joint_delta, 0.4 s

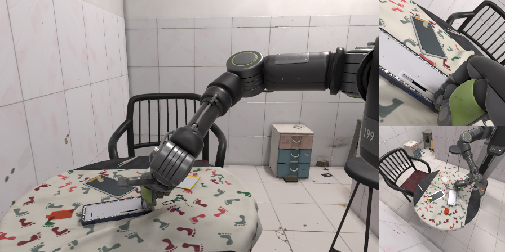R joints 92 28 59 88 -125 -88 143, 544 -157 22, 18 -9 -98, 32 -94 14, 0, tips 23 46 76, 21 53 110, 6 50 71, -12 46 64, -27 43 58. Torso joints 584. Camera 399 429 383, 6 -96 -26, -100 -6 -1

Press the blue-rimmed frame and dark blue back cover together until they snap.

R498497500499501500502500t500501499i500500500m500500500r500500500l500500500
